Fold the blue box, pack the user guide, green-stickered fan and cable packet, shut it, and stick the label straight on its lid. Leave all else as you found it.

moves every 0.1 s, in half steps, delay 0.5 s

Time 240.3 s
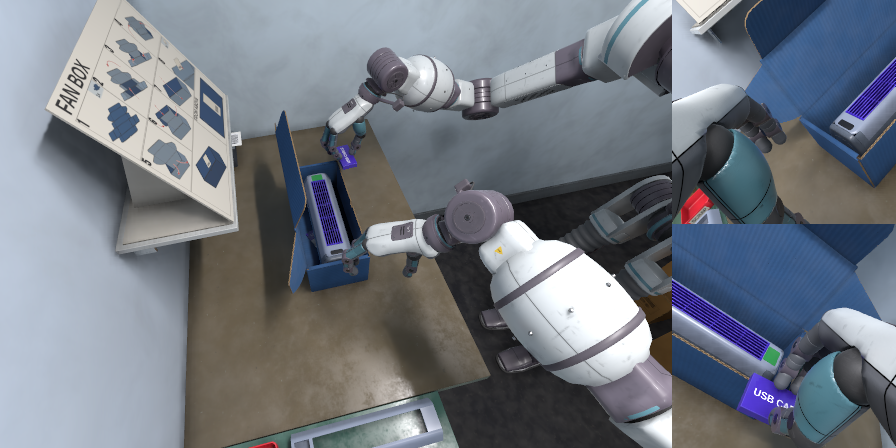C552 R502671447500600500403500475024t521538652i530580653m507585654e615668509 L519658344491600500599509488092t521498653i530386654m506385655e616620246

R479502416
R483504427
R487506435
R492504458
hold
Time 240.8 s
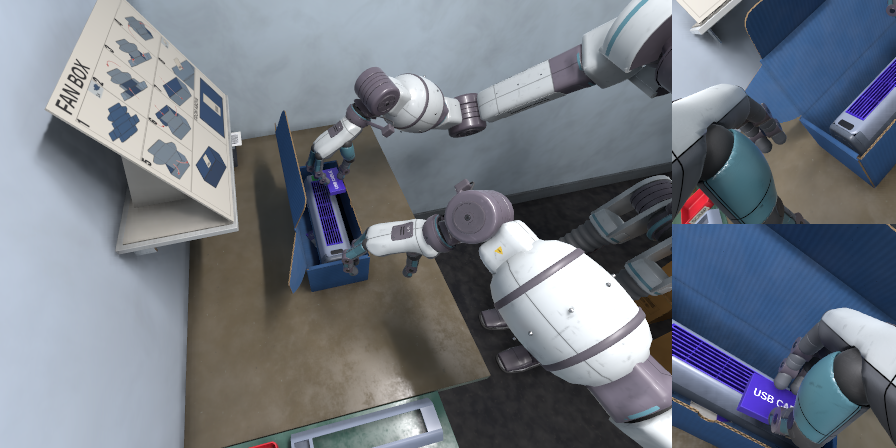C552 R494668422501600500403501477024t521538652i530579653m507585654e598669489 L519658344491600500599509488092t521498653i530386654m506385655e616620246

hold
R502500501
hold
hold
hold
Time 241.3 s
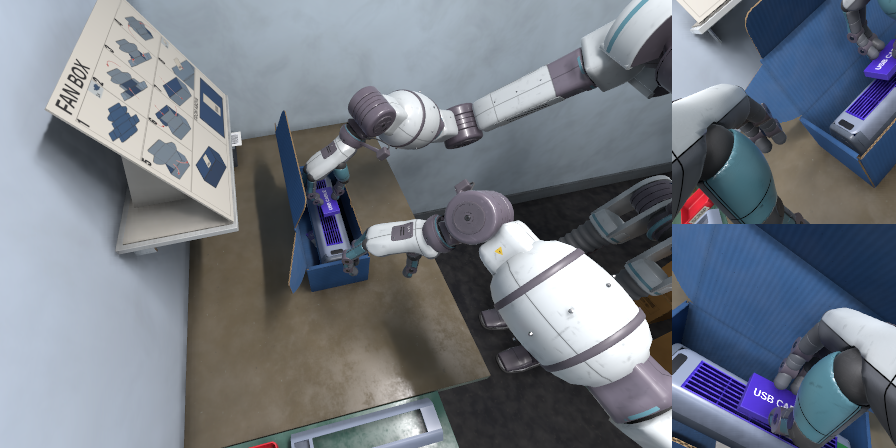C552 R490669404500600500403500477024t521538652i530579653m507585654e591669476 L519658344491600500599509488092t521498653i530386654m506385655e616620246

R499502502
hold
R499502502500502500500
hold
hold
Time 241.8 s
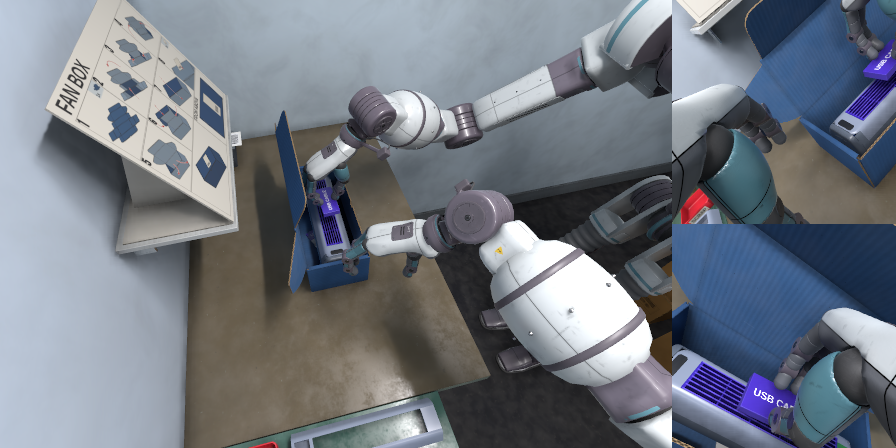C552 R490669404500600500403500477024t521538652i530579653m507585654e592669476 L519658344491600500599509488092t521498653i530386654m506385655e616620246

hold
R494518498
R488536496
R488544496
R492534497
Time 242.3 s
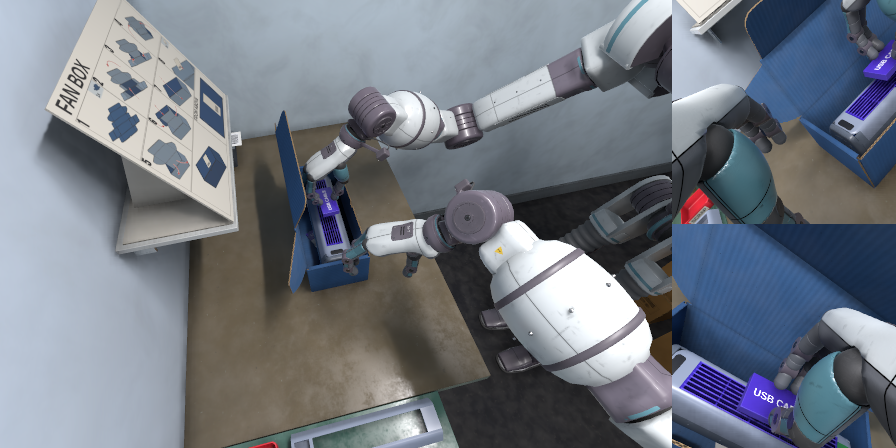C552 R490669404500600500402500478024t521538652i530579653m507585654e592669476 L519658344491600500599509488092t521498653i530386654m506385655e616620246

R497528500
R500524500
hold
R502506501
hold
hold
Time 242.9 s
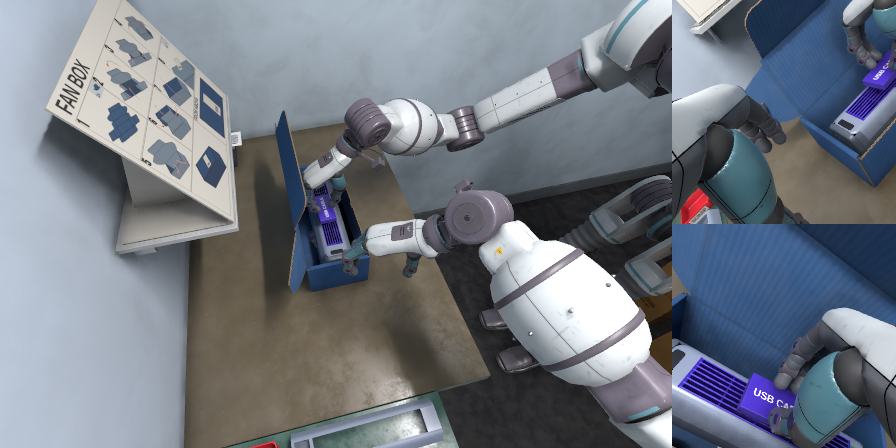C552 R488676403500600500403500478024t521538652i530579653m507585654e593671475 L519658344491600500599509488092t521498653i530386654m506385655e616620246

hold
R500500500500500500500
hold
hold
hold
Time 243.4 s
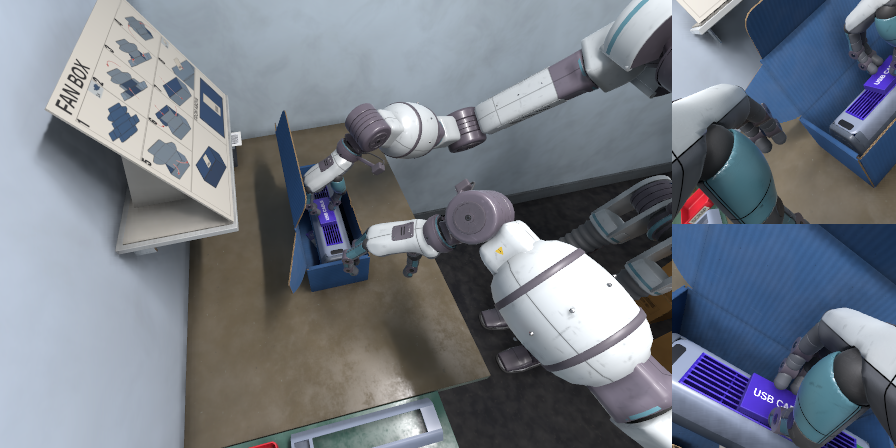C552 R488679403499600500402499478024t521538652i530579653m507585654e594672475 L519658344491600500599509488092t521498653i530386654m506385655e616620246

Rt504526490i499484494
Rt502512496i499494498m499497499
Rt501492501i499509501m499506500
Rt500483501i500516501m499511500
Rt500479502i500517501m500512501
Rt500482501m500507501
Rt500494500i500503500m500502500
Rt500501500
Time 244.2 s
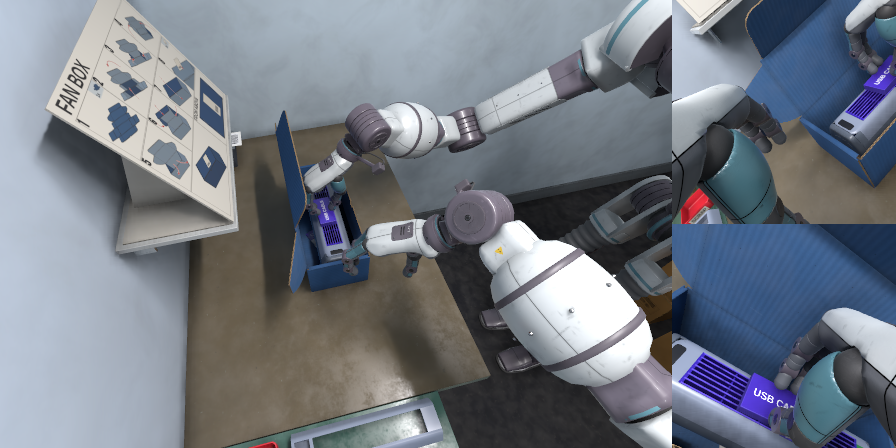C552 R488679403499600500402499478024t521538652i530580653m506585654e594672475 L519658344491600500599509488092t521498653i530386654m506385655e616620246

hold
Ri500499500
hold
hold
hold
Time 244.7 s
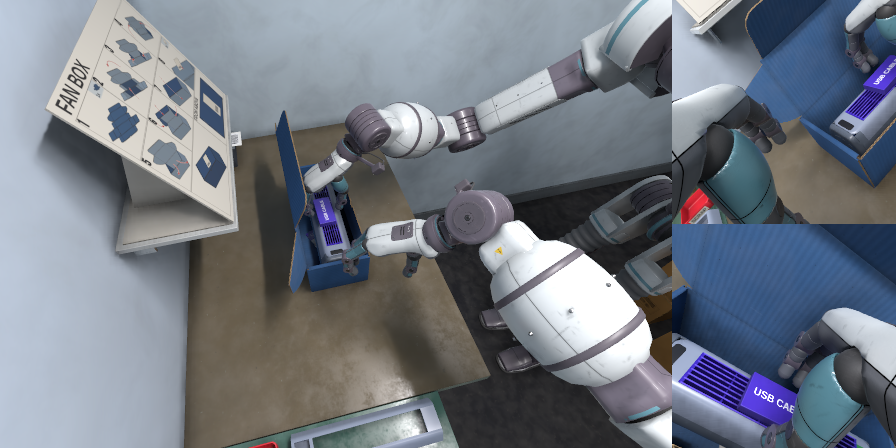C552 R488679403499600500402499478059t521517653i530597654m506596655e594672475 L519658344491600500599509488092t521498653i530386654m506385655e616620246

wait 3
R501464508 L491468528506490512500t500498500i500504500m500503500
R503430522 L484436556509480525500t500495500i500507500m500506500
R497422556500500500500 L481416577510474533500t500491500i500510500m500509500
R496452588 L481420577510474533500t500489500i500511500m500511500e443514557
R489472605 L479420577510474533500t500489500i500511500m500511500e437512565
R487480609 L475420574510474533500t500490500i500511500m500511500e433510574
R485482607 L470426575508476532500t500490500i500511500m500511500e432510582
R487480609 L463430575507480530500t500491500i500511500m500511500e434504586
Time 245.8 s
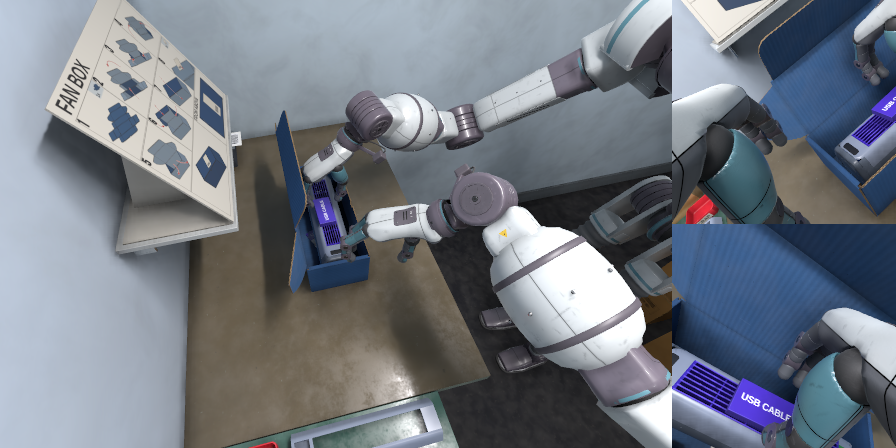C552 R488670406499600500403499478055t521520653i530596654m506596654e592670476 L516649350481598503598520497085t521495653i530391654m506389655e613622248

R488480607 L447440575505488526500t500491500i500505500m500506500e441496580
R488484607 L434454573504496521500t500491500i500504500m500505500e448494574
R485482607498500499500 L420468567502504517500t500499500i500502500m500502500e458490561
R481482607496502499500t500502500i500499500m500499500 L414478560502510514500t501488497i500511498m500507498e465490552
R473476600486506499500t500505500i500495500m500495500 L419494546500512510500t500499500i500502500m500502500e476494537
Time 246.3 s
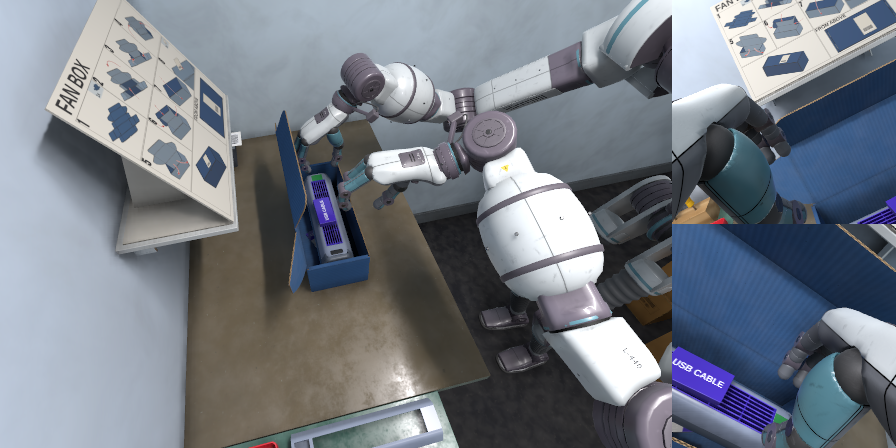C552 R485663432500600500403500478055t521520653i530596654m506596654e594665490 L509629369454589504587545520052t521480653i530408654m506406655e597625265

R463474590474512500500t500508500i500492500m500492500 L433514532500510507500t500493499i500503500m500502500e488504526
R454470573463516499500t500504500i500495500m500491500 L453528515t501485497i500507498m500504499e499512514
R450474552457518497500t500504500i500496500m500496500 L469542501t500502500i500497500m500499500e506520505
R450476532454520497500t500503500i500496500m500496500 L476548494e508524499
R451478521456520499500t500504500 L478548493t499507502i500496502m500500501e508522499
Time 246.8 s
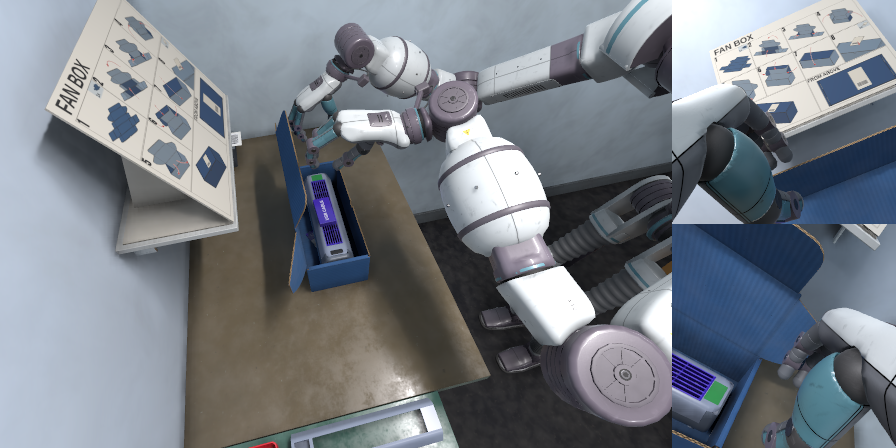C552 R481658460500600498402500478054t521521653i530595654m506596654e598659504 L490619386441581507580557521031t522468652i530418654m506415654e584622283

R452482513456520499500t500503499i500498500m500499500 L485528496t499499501i500497501m500504501
R452480513454520497500t501513497i500492498m500495499
R455482513453520499500t500501500i500499500m501500500 Lt500495500m500505500
R459484511457520500500t500507499i500495499m500498499 Lt500496500m500506500
R472490506473514499500t499494502i500504502m500502501 L500500500t500496500i500499500m500506500
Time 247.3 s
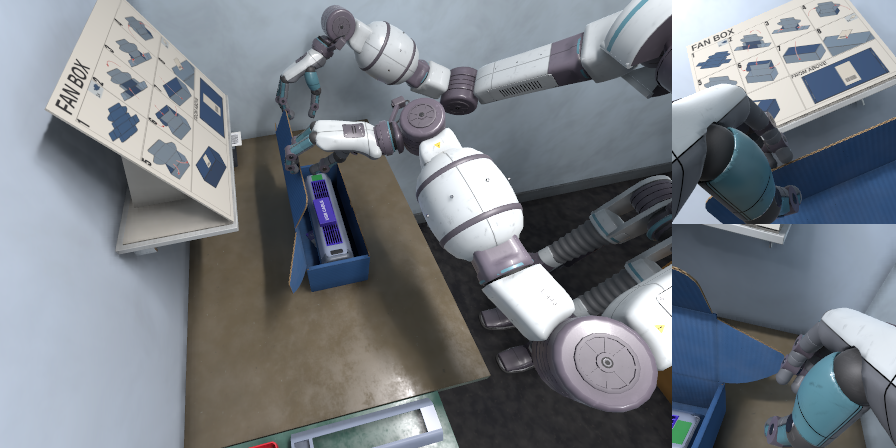C552 R469651473500593463400498494038t521528653i530587654m506586654e594656503 L480628389440579508579558518031t522467652i530416654m506415654e583625287

R489498501i500503501 Lt500497500m500505500
R498500499 Lt500497500m500506500
Rt500498500 Lt500497500m500506500
Lt500497500m500506500
Lt500496500m500506499
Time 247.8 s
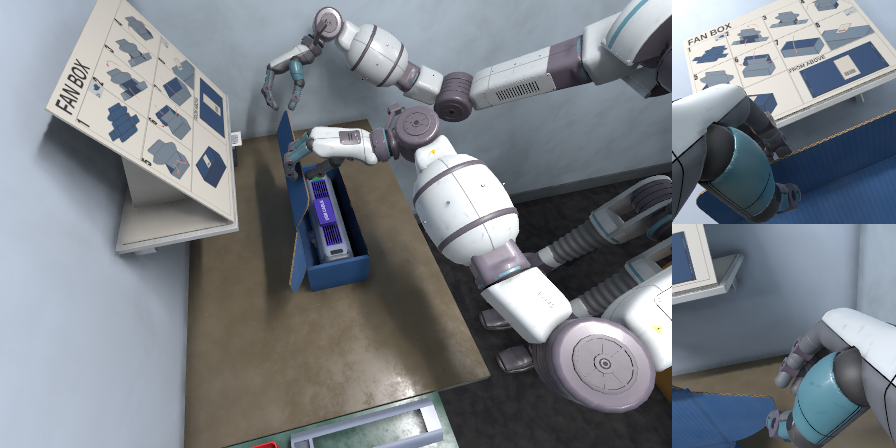C552 R457645474493572431401501510027t522536652i530582654m506584654e589656495 L478630388439579509579559518023t521462653i530414655m506423655e584627287

Lm500506499
Lt500497500
Lt500496500m500501500
Lt500494498i500505499m500502499
Lt502481493i500514497m501506497
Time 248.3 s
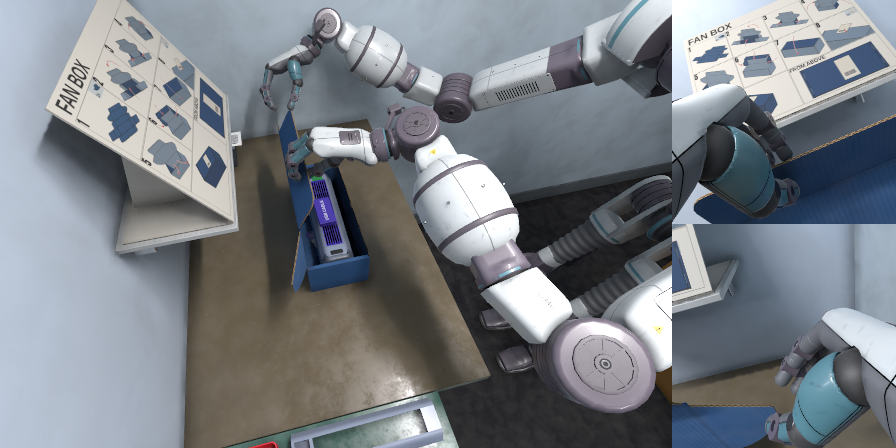C552 R456645474493571430401501512034t521531653i530585655m506585655e588656494 L478630388439579509579559518015t522457653i530414655m506431655e584627287

Lt504470487i499521494m501511494
Lt504468485i499519494m501513493
L498498503i500513495m501517491
Li500509497m501519491
hold
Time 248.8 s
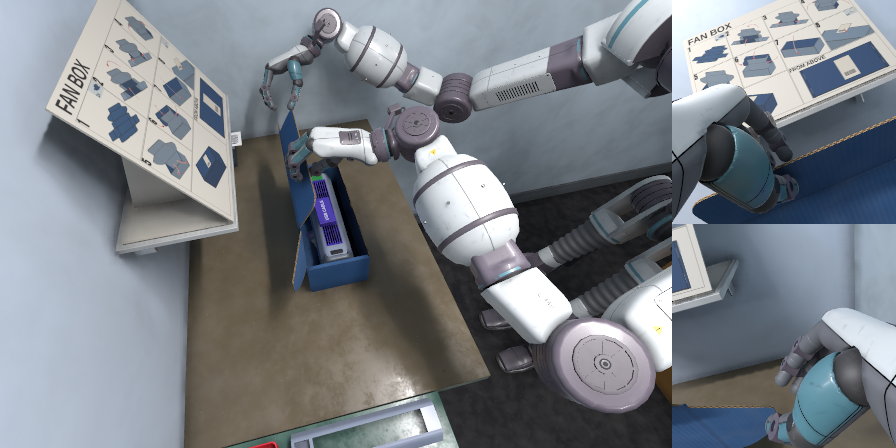C552 R456645474493571430401501512034t521531653i530585655m506585655e588656494 L478630388439579509579559518010t522454653i530414655m506434655e584627287

hold
Lm499519490
L502498504
L506502505501500506500
L518508506498500519500
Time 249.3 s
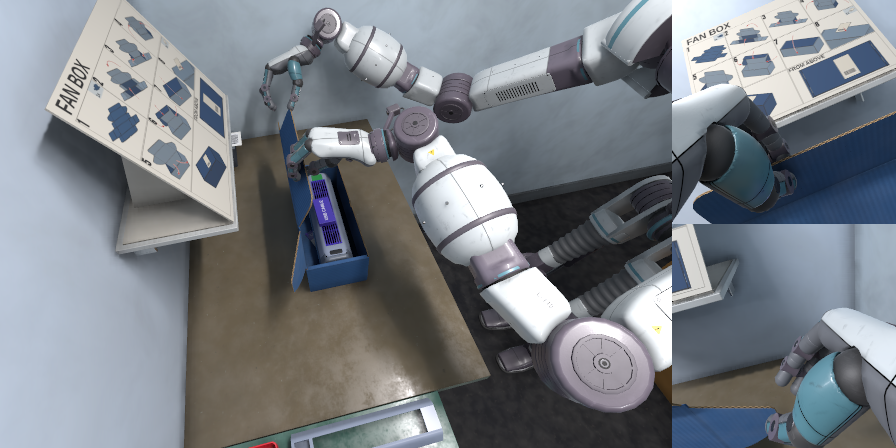C552 R456645474493571430401501512034t521531653i530585655m506585655e588656494 L478631388440579508579559518000t522449651i530430651m508432655e584627287

L532518507494498531500e520536490
L538522509492498537500e523542493
L535526510494498538500e525544494
L530528508494500538500e525544497
L522530507494500538500e523542500
L514532505494498538500e519540505
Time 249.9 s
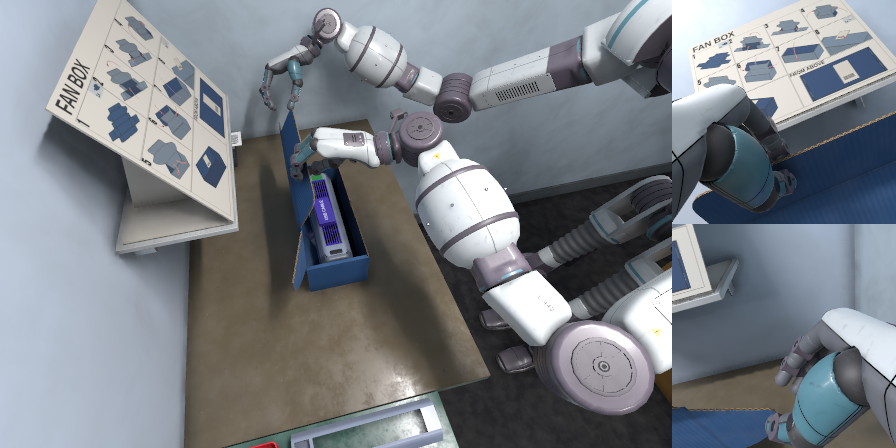C552 R456645474493571430401501512034t521531653i530585655m506585655e588656494 L480631389433574508574565516000t522449651i529430651m506433655e585629286

L508536503492498537500
L503536502492500537500t503473487m501520489
L502540501493500535500
L499544502495500536500e509528517
L496548502495500536500e504524524
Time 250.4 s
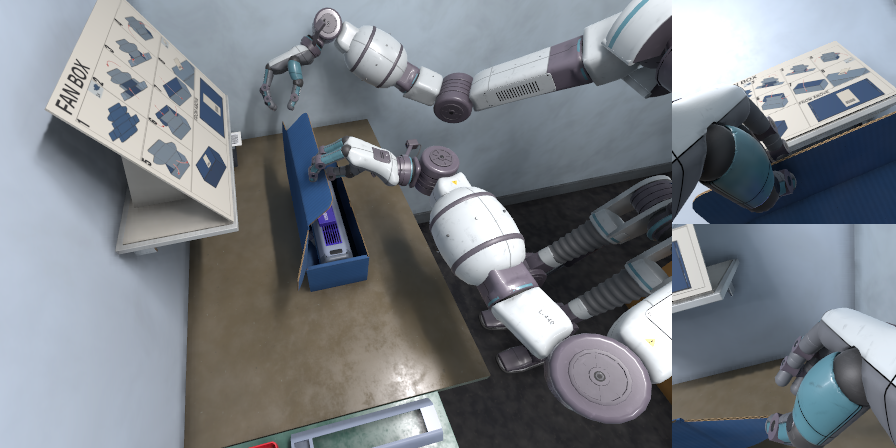C552 R456645474493571430401501512034t521531653i530585655m506585655e588656494 L487635391413549503549587511000t522448651i529430651m506433655e591638285

L490550500492500537500e502522527
L486552499493500535500e498522532
L480552497494500534500t503473488m499522488e494520538
L477550497494500531500e490516543
L472548496495500526500
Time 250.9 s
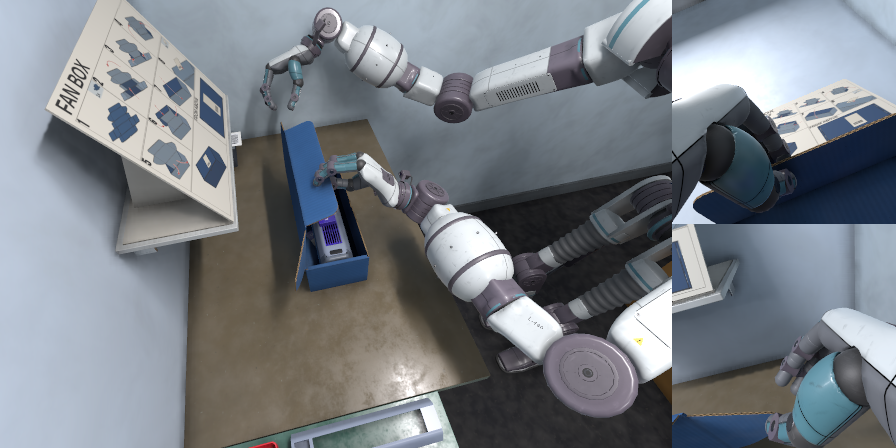C552 R457645474492571430401501512034t521531653i530585655m506585655e588656494 L488641391402518500518598504000t522448651i529431651m508432655e594646287

L477540497495502519500
L486528499
Li500506498
L497514500502500497500
L502508501503500492500
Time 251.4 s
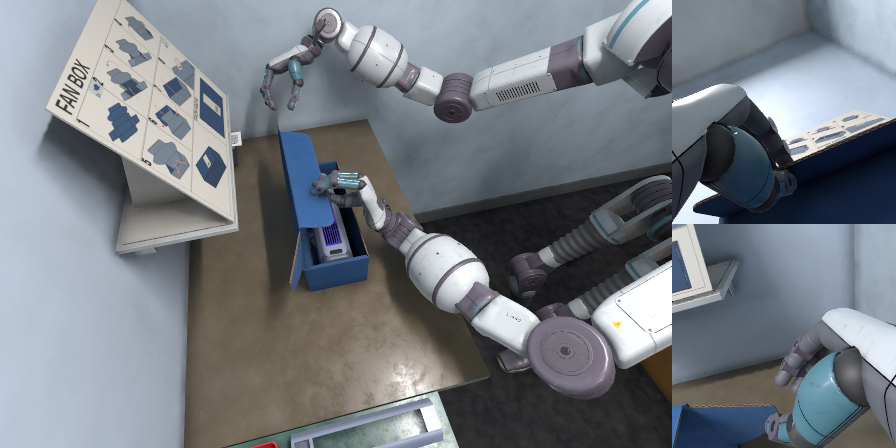C552 R457645474492571430401501512034t521531653i530585655m506585655e588656494 L485649390401487499487599497000t522449652i529432651m507431655e593650295

L512492504506502479500
L521474506510502467500
L524462506511502460500
L518456503510502457500e511484456
L508456503511502456500e504478462
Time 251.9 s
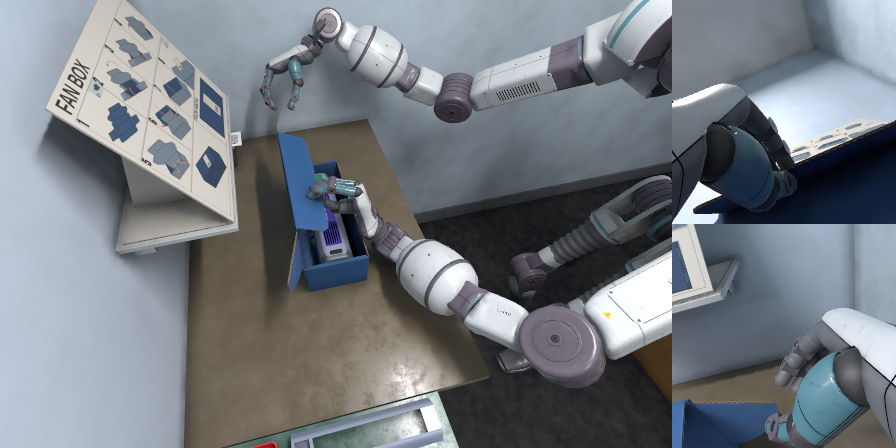C552 R457645474492571430401501512034t521531653i530585655m506585655e588656494 L483652390402480500480598495000t522450652i529432651m507430656e592651300

L500458500511502456500e498476473
L496464499511502456500e495478481
L494466501509500462500t502483493i500504498m500514493e493478487
Lt500497499i500501500m500502499
L499494502503500492500t500501500i500499500m500499500
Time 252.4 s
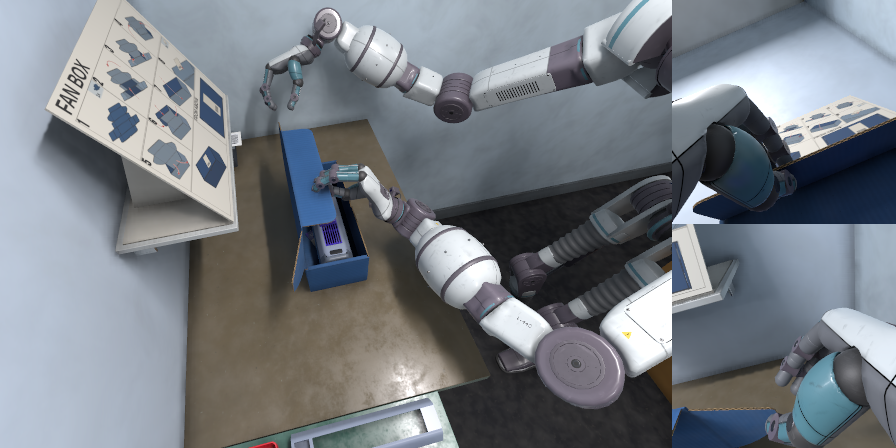C552 R456645474492571430401501512034t521531653i530585655m506585655e588656494 L487644391400508499508600502000t522449652i529432651m507432655e595650291

hold
L499502502500500500500t500501500m500499500
L500502500i500499500
L500502500t500504500i500496500m501496499
Lt500512500i500487502m500488499
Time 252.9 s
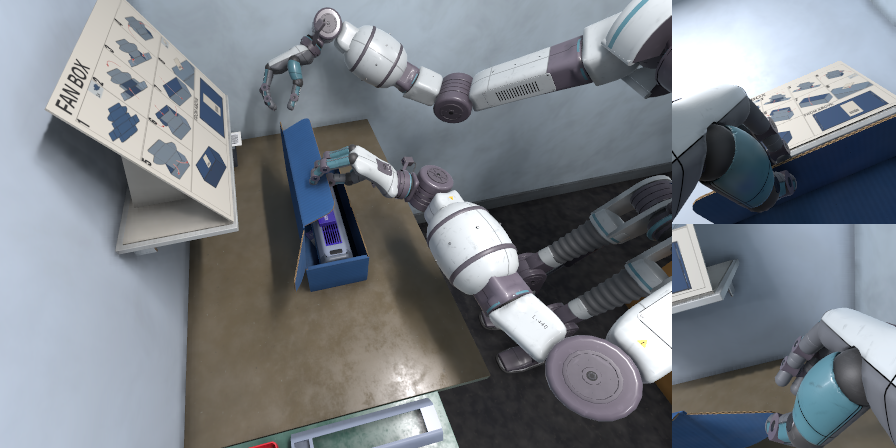C552 R456645474492571430401501512034t521531653i530585655m506585655e588656494 L487638391407536501536593508000t521450652i529431651m506431655e593644286

Lt500514501i500484503m500488499
Lt500510501m499492500
Lm499498500
Li500500501
hold
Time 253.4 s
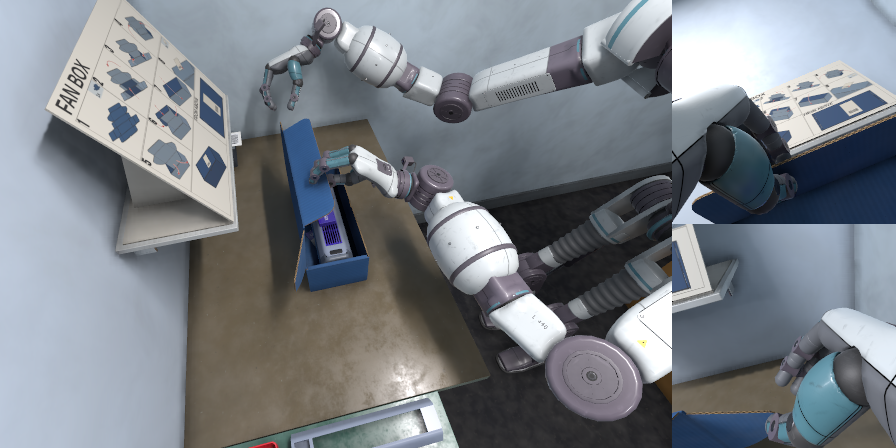C552 R456645474493571430401501512034t521531653i530585655m506585655e588656494 L487638391407537501537593508003t521452652i529429651m507429655e593644286

Li500502500
Li500502500
Li500503500
Li500503500
Li500503500
L510496500
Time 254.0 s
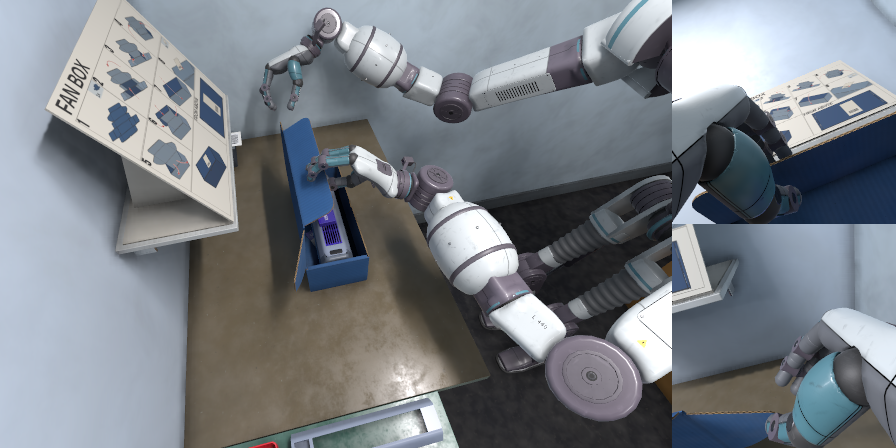C552 R456645474493571430401501512034t521531653i530585655m506585655e588656494 L487638391407537501537593508029t521465653i529414655m506418655e593644286

L536486500
L557478491501500498500e515498471
L566478470502504494500e525490448
L558484441501506488500e537478422
L546494411503510482500e554468397
L533500392504512478500e568452383
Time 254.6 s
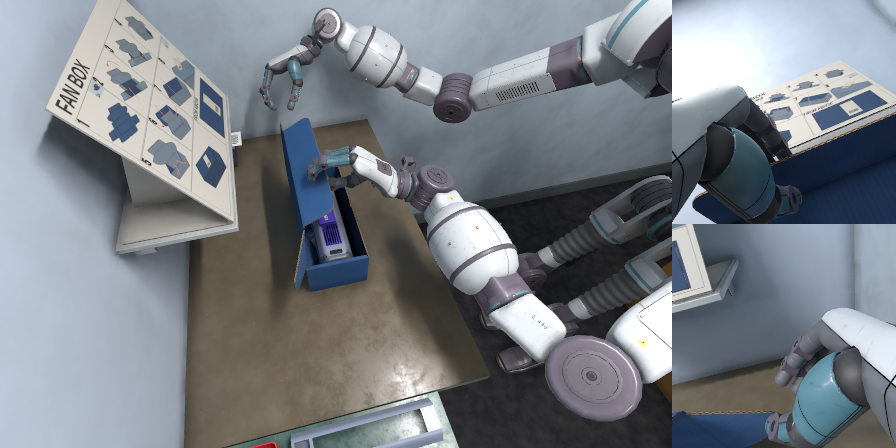C552 R456645474493571430401501512034t521531653i530585655m506585655e588656494 L487638391407537501537593508027t521465653i529418655m506418655e594644286

L528504382504514475500e578442376
L526502381505514474500e583434382
L520506382508512470500e587432390
L505504388516510467500t500503500i500498500m500498500e581428408
L483508398526506462500t500506500i500494500m500494500e562432432
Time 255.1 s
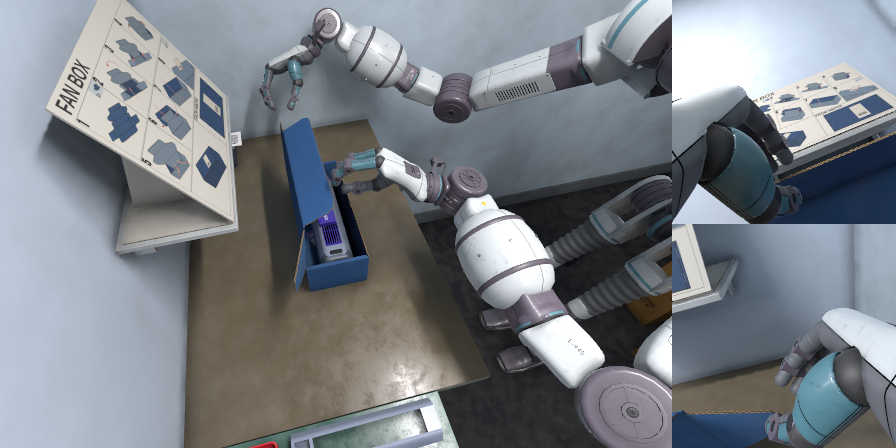C552 R456645474492571430401501512034t521531653i530585655m506585655e588656494 L501634381410543506544590508026t521465653i529419655m506418655e601641271

L463512411533502460500e540444455
L448512427536498460500e515454474
L440514444536494460500m500499500e496462489
L434512454538492461500e482468501
L433512459538492464500e477472507
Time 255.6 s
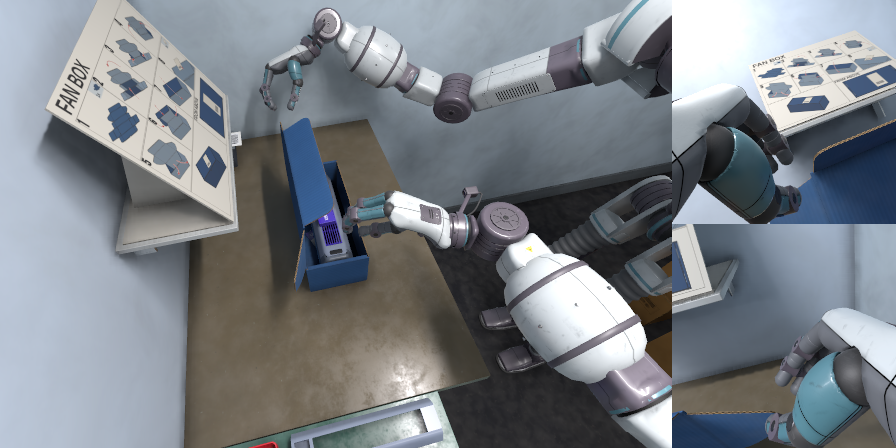C552 R456645474492571430401501512034t521531653i530585655m506585655e588656494 L507636352424562518564576509027t521466653i529418655m506418655e622625243

L433514459538492464500e473474509
L433516459538490464500e470476512
L433518459538490461500e465476516
L443514466533492467500e468478516
L467506480
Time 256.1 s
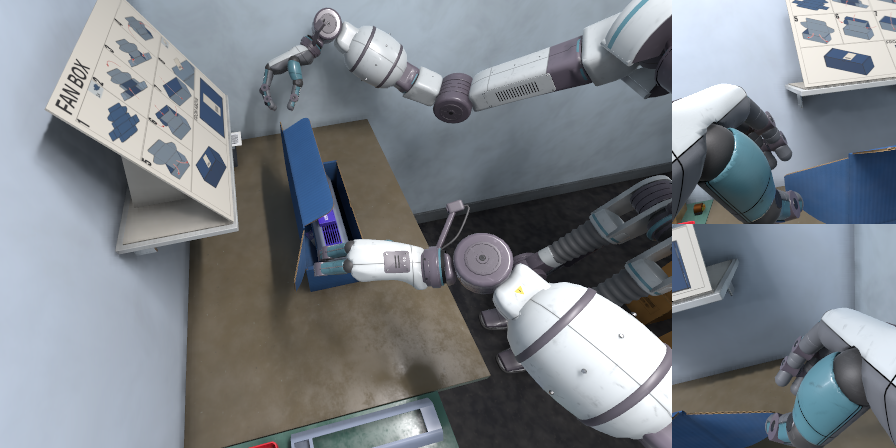C552 R456645474492571430401501512034t521531653i530585655m506585655e588656494 L496640335447575539585544530038t521471653i529413655m506413655e626614237

hold
L503498500500498500500
hold
hold
hold
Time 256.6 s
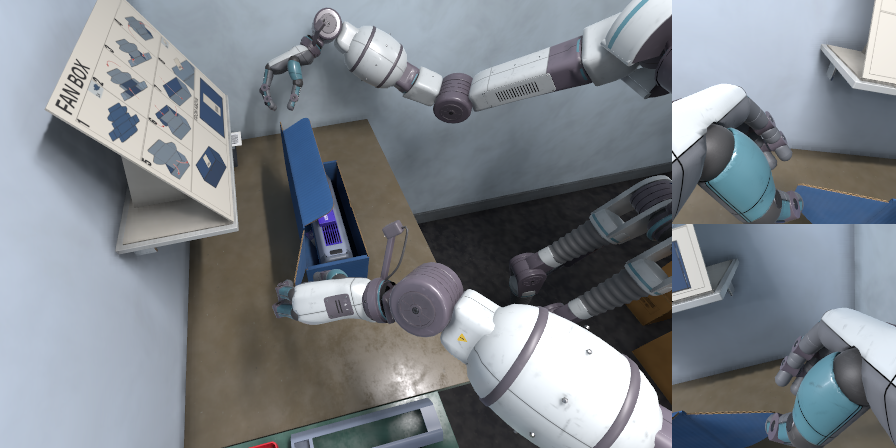C552 R456645474493571430401501512034t521531653i530585655m506585655e588656494 L480644326467572562590503544038t521471653i529413655m506413655e618608240

hold
R505514484499502512500 L496512525497502510500
R510528470496502522500 L495522546497502518500
R512540461495502516500 L497534556496502515500
R504530465495500509500 L497530543498500509500
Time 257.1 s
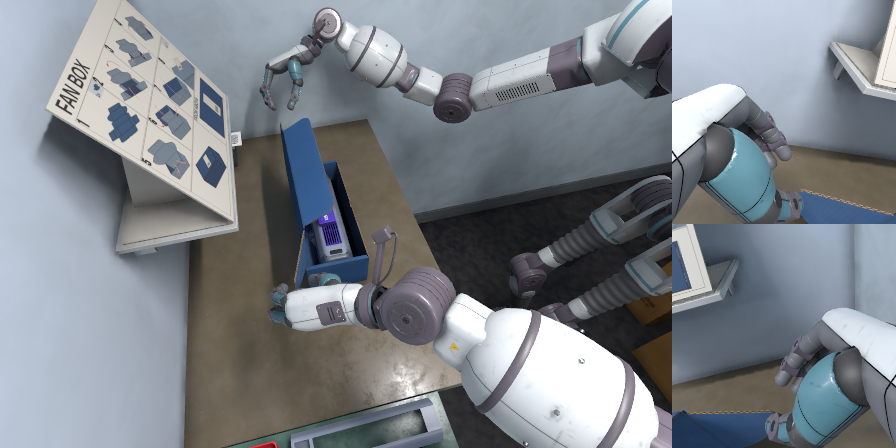C552 R456645474492571430401501512034t521531653i530585655m506585655e588656494 L479644325468571563589500546038t521471653i529413655m506413655e617608240

R502528464 L499532537
R502532464500500500500 L502536537e488524519
R504530462 L502532537
R503526467 L500530536
R503520480 L500522523
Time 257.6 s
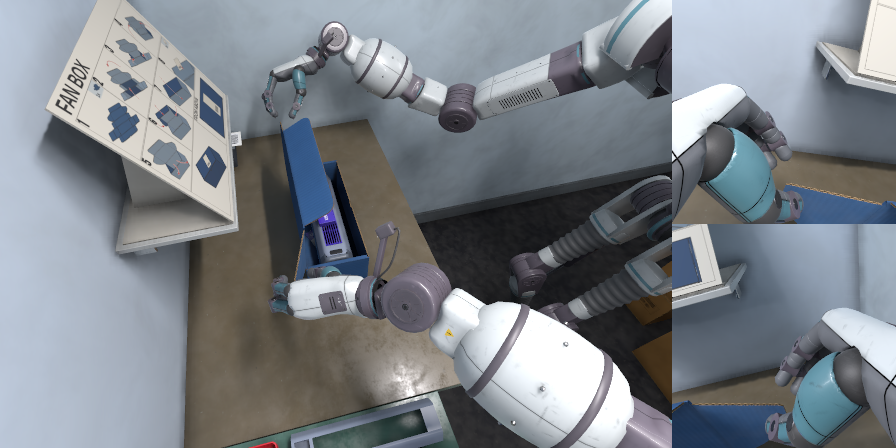C552 R457650469485568429401492513034t521531653i530585655m506585655e593664491 L478648332463569562589508544038t521471653i529413655m506413655e616614243

hold
hold
Rt500502500i500497500m500498500 Lt500498500i500503500m500502500
Rt500506500i500494500m500495500 Lt500494500i500506500m500505500
Rm500495500 Lm500505500
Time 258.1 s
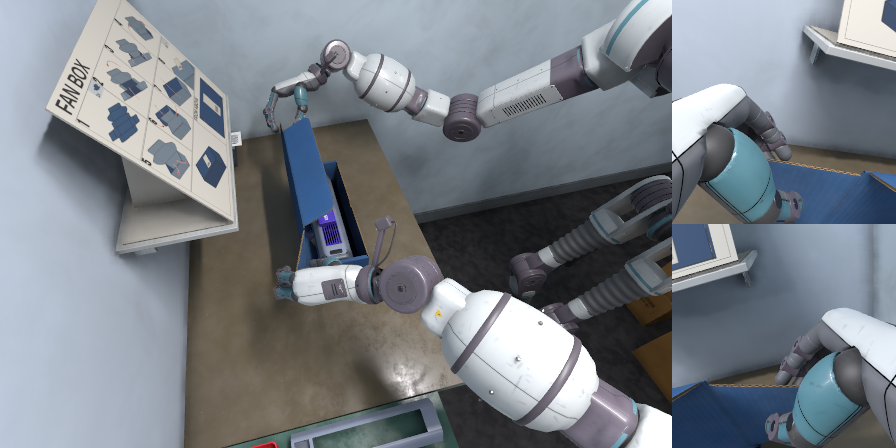C552 R458657460484568428401491513034t521531653i530585655m506585655e596669486 L478656341462569562589509544038t521471653i529413655m506413655e613620248

Rt500505500i500494500m500495500 Lt500495500i500506500m500505500
Rt500504500i500494500m500495500 Lt500496500i500506500m500505500
Rt500504500i500494500m500494500 Lt500496500i500506500m500505500
Rt500504500i500494500m500494500 Lt500496500i501506500m500506500
Rt500504500i500494500m500494500 Lt500495500i501506500m500506500
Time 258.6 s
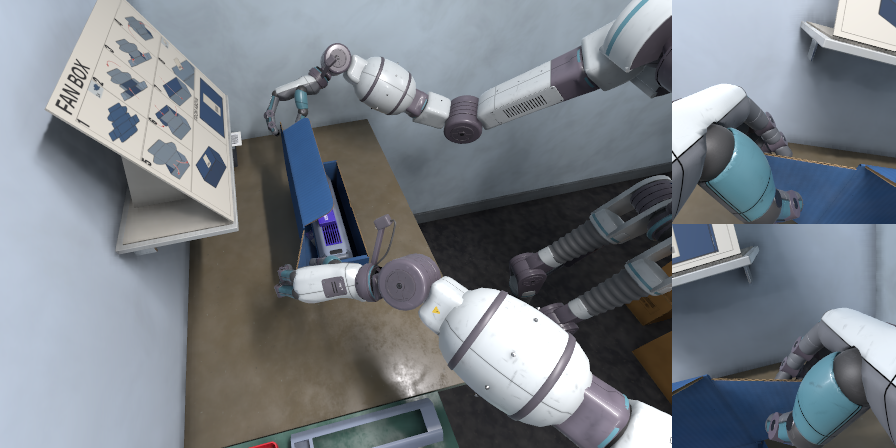C552 R458658459484568428401491513030t521533653i530583655m506583655e597670485 L478657342462569562589509545034t521469653i529415655m506415655e612621249

Rt500504500i500494500m500500499 Lt500495500i500506500m500506500
Rt500505500i500493499 Lt500495500i500506500m500506500
Rt500505500 Lt500495500i500507500m500506500
Rt500505500i500498500m500501500 Lt500499499i500503499m500501499
Rt500505500 Lt501487495i499509496m500505497
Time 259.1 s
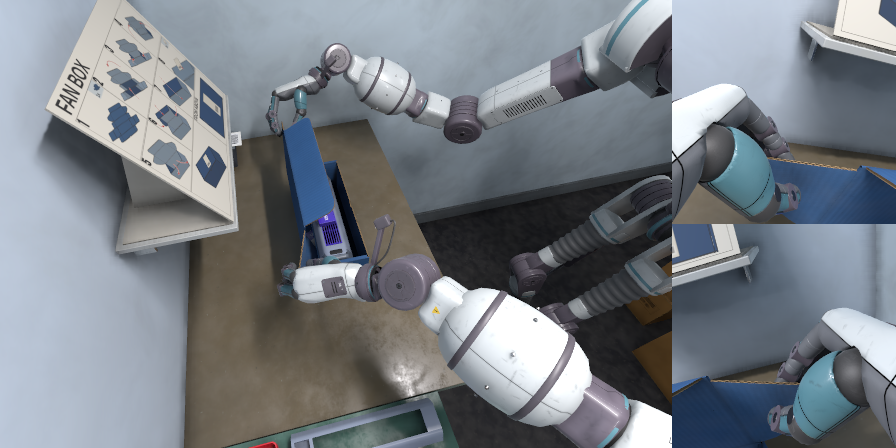C552 R458658459484568428401491513014t521540653i530574655m506575655e597670485 L478657342462569562589509545018t521462653i530424655m506422655e612621249

Rt500505498i500496498m500499499 Lt503473489i499515492m501509494
Rt502518493i500486494m500494498 L500500500t505465485i499520490m501513494
Rt503529486i499477489m501490496 Lt505468486m501513494
Rt504533484i499475488m501490496
Ri498475488 Lt504469486
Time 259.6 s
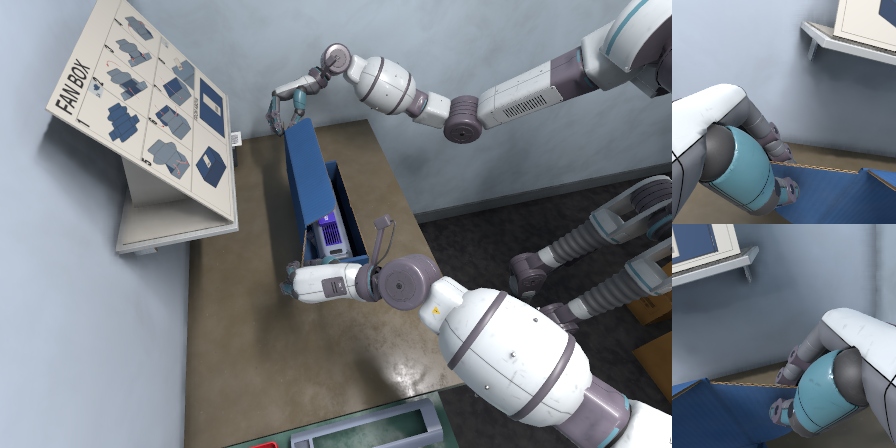C552 R458658459484568428401491513004t522546653i530567655m506575654e597670485 L478657342462569562589509544006t521458654i530433655m506429656e612621249

Lt504469486
hold
hold
hold
hold
